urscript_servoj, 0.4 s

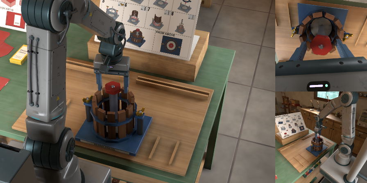R joints -6 8 -13 127 2 45 -19, 421 -35 220, 0 0 -100, -20 98 0, 77. Torso joints 545. Base. Camera -614 -482 1186, 71 25 -66, 33 -94 1
servoj([-0.1131, 0.1442, -0.2229, 2.2235, 0.0419, 0.7796, -0.3360])
rq_move(77)
set_torso([0.545])
set_base([0.000, 0.000, 0.0000])

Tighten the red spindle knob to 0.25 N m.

servoj([-0.1127, 0.1449, -0.2235, 2.2226, 0.0429, 0.7796, -0.3331])
rq_move(148)
set_base([0.000, 0.000, 0.0002])
